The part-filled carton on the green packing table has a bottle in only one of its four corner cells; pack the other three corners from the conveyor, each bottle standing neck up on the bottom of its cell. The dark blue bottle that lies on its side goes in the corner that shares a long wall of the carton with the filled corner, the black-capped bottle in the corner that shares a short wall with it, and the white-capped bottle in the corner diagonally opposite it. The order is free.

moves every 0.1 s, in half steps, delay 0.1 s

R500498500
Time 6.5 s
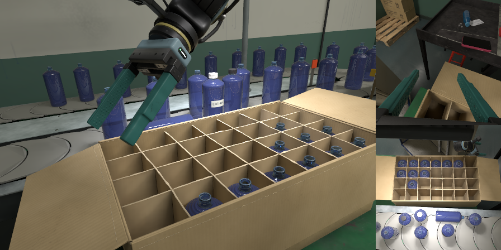C523 R473533320447564444429504571080e562448301

R500494500
R502482501e500482500
R503466499e500464500
R501452498e501454498
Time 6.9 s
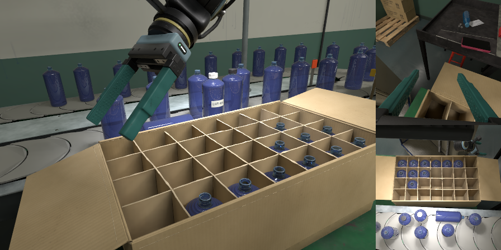C523 R473531320447564444429504571080e562447301

R500444500e504454497
R502448501e504456497
R502456501e500458500
R501458498e500458500
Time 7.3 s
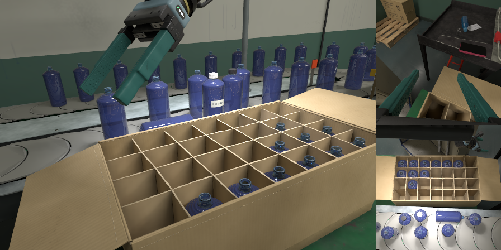C523 R473520320447564444429504571080e563437300

R501456498e500458500
R503458499e500458500
R500466500e496460503
R500480500e496472505
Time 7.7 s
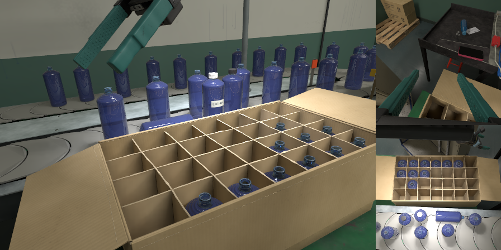C523 R473511320447564444429504571080e563428300

hold
hold
hold
hold
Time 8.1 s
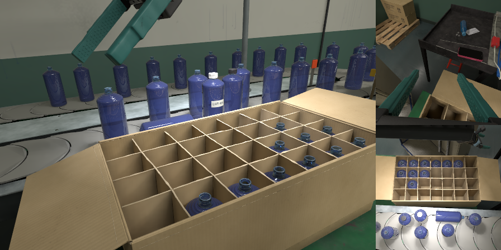C523 R473510320447564444429504571080e562424301

hold
R504500502
R510504507504496500500
R522510515514492498500
R533518527523488498500e517494506
R546524538530482497500e526494510
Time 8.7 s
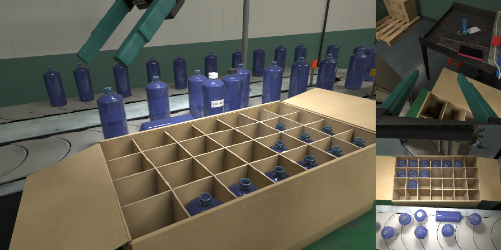C523 R475511322449567446427501569080e563424301

R558528550538478496500e529494509
R568530562545472495500e532494507
R577528575550466493500e535492506
R581522586553462492500e536492504
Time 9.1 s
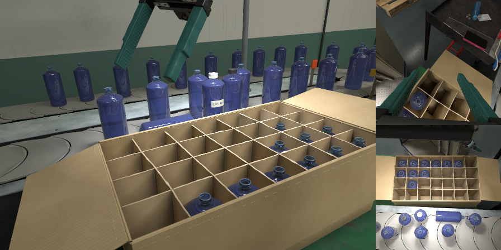C523 R486517332459581458417486554080e569422303

R582514593556460489500e536492500
R581506599559458489500e538492496
R576494599557456488500e535492492
R572484599554456484500e531492491
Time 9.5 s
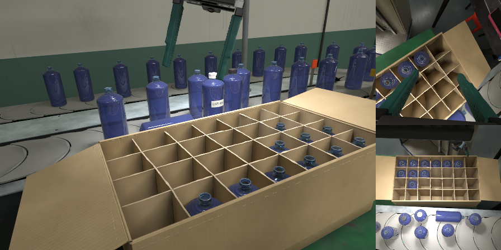C523 R503521352473595485405476519080e577421303

R563478590551460482500e528492489
R554474582545464484500e524494487
R544472570538466485500e519494489
R533474556531472486500e513496491
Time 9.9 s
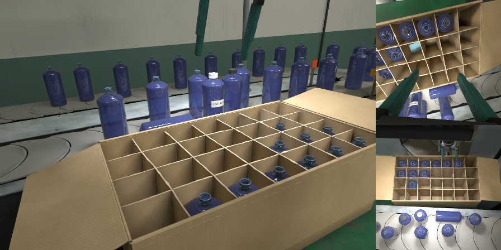C523 R517517372484598515403487481080e583419301

R523478540523480489500e511496492
R515486523514490494500
R506492510506496496500
hold
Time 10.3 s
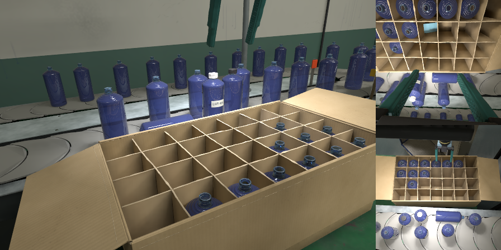C523 R522513381488595529406498465080e586418299

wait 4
R501498498
hold
hold
R506502516502500501472
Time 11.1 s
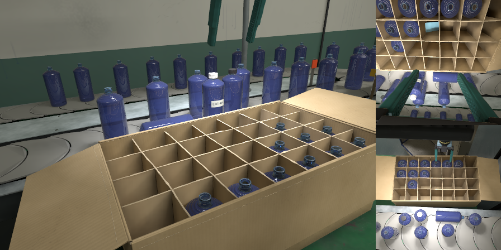C523 R523512381489595530407500464080e585418299

R509508536504500502500
R517516562505502503500
R522522584506504501500
R525526599506504501500
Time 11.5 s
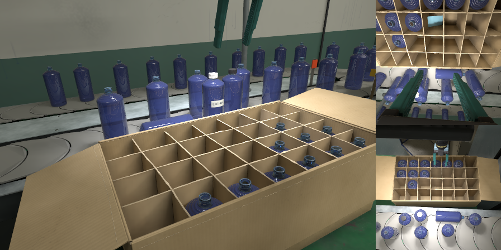C523 R525515391488594533406500465057e585420304

R525526603508504502500
R529526605509504504500
R525526603509504504500
R526528606510504503500e505538571
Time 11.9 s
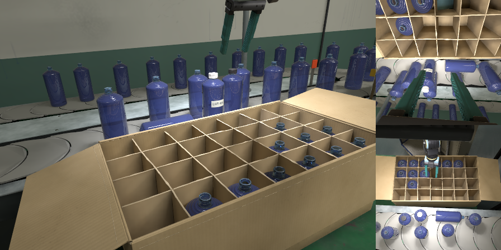C523 R530521413487592538405500468052e584425319

R525528608510504503500
R526526606510504503500
R525524603508504502500
R527526604508504502500
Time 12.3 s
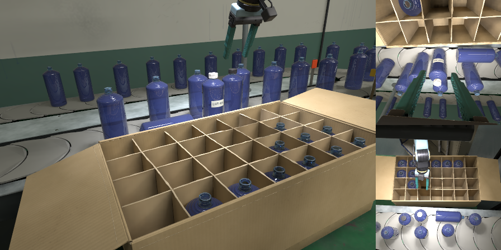C523 R535527436487589544404500471052e585434334

R526526606510504503500
R525526603510504503500
R525526603509506504500
R524524598509504504500
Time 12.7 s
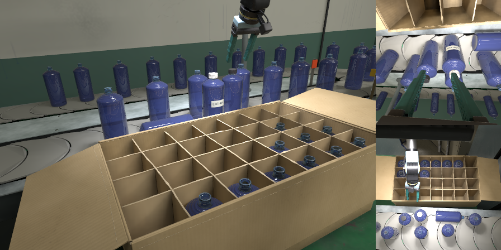C523 R541533460487586549404500474052e585447349

R521522590508504502500
R516516568506502501500
R511510545506502501500
R507500521
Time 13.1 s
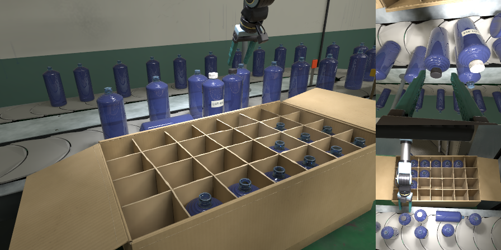C523 R545538477487584553403500476052e585462360

hold
hold
hold
hold
hold
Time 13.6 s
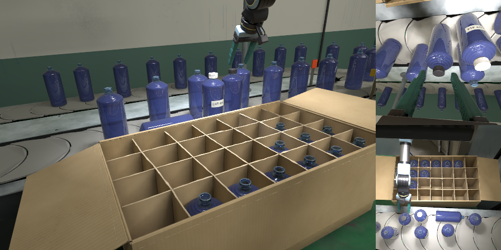C523 R546538479487583554403500477052e584464362

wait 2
R497504507
R493512519
R491524529
R490528535500500500494
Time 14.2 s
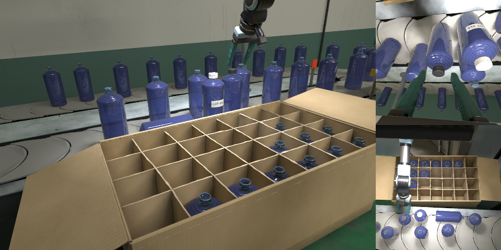C523 R545540481487583554403500477052e583467363

R490528531
R492526525500500500494
R496522518
R496520513
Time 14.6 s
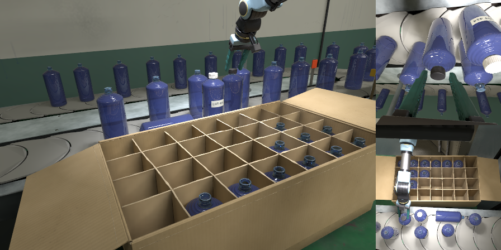C523 R543546487487583554403500477045e580479369

R499508506
hold
hold
R501498498500500500494
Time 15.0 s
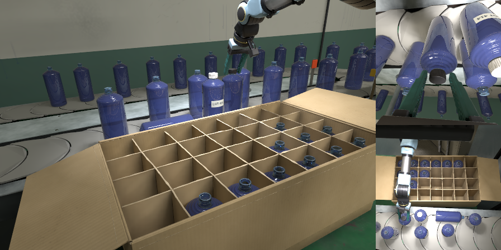C523 R542549489487583554403500476045e579484370

hold
R501498498500500500494
R501498498500500500494
hold
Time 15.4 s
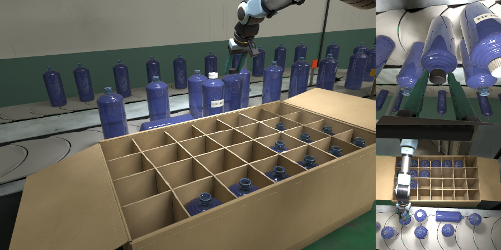C523 R542549489487583554403500476038e579484370

R500496500502500501494
hold
R501498498500500500494
hold
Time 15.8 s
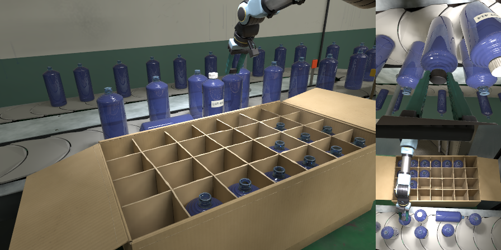C523 R542549490487583554403500476032e579484370

hold
R501480498
R502460496
R504432491
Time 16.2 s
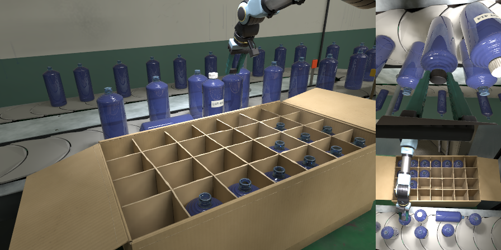C523 R542549489487583554403500476032e579483370

R508414484
R516398477e519442478
R522398468500502500500e527432471
R541414453500506500500
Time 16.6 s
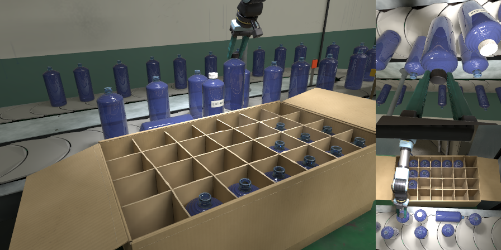C523 R544531487487583554403500476032e581474367

R557434441500508500500
R575462432500510500500
R581486428497510501500
R584498427497512501500
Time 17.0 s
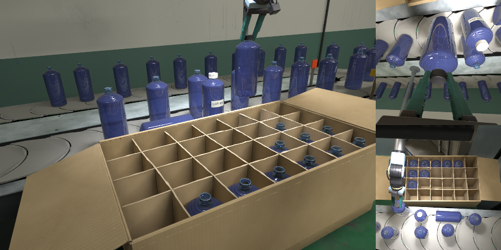C523 R556517475490583555402500482032e590454355

R583502429500512500500
R571506437500510500500
R561510447498506499500
R543510461498504499500
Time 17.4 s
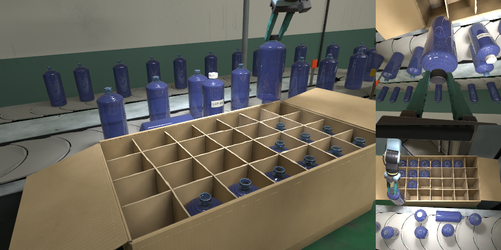C523 R573518461494583556400500490032e598439341

R530510470
R515506483
hold
hold
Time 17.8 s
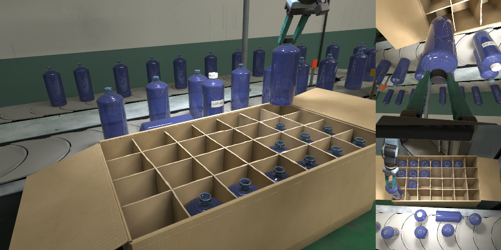C523 R580520454495583555400500492032e601436336

hold
hold
R502510496
R503522495
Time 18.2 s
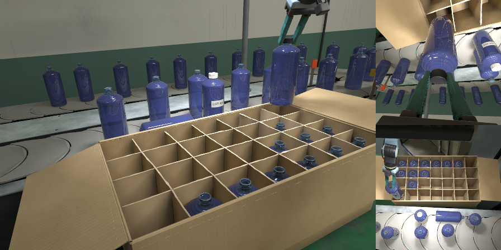C523 R580520455495583555400500492032e601436336

R502530496
R499532497
R501536498
R501540498
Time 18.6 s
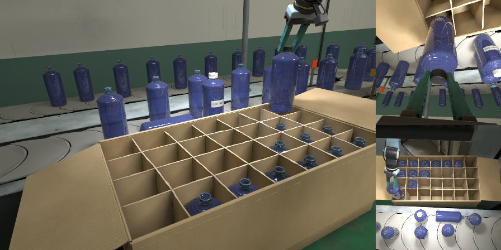C523 R580527454495583555400500492032e601437338

R500558500
R500576500
R500592500
R500598500
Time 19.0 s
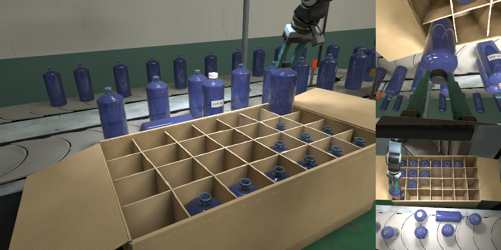C523 R580542454495583555400500492032e599440342

R501600498
R501596498
R501596498
R500590500
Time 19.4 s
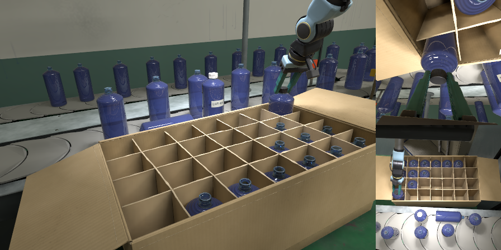C523 R580563454495583555400500492032e595449351

R500572500
R500550500
R501534498
R501524498500500500511
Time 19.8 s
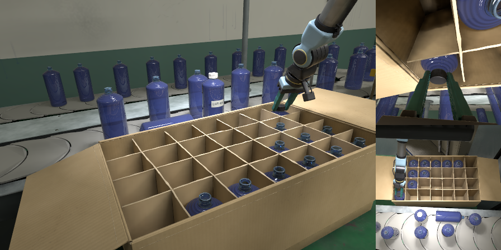C523 R580577454495583555400500492032e590458358

R499512497
hold
hold
hold
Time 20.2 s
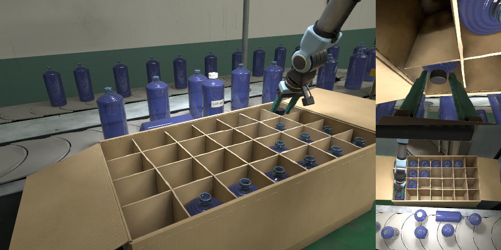C523 R580581454495583555400500492043e589460359

hold
R501482498
R500462500
R496434500
R485416499498498499509
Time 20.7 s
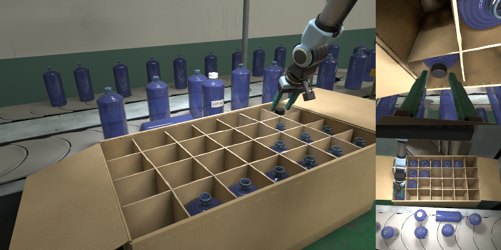C523 R580575454495583555400500492043e590457358

R464410505496494498500e521462470
R438416508496492500500
R423424512494490499500
R414432512492488498500
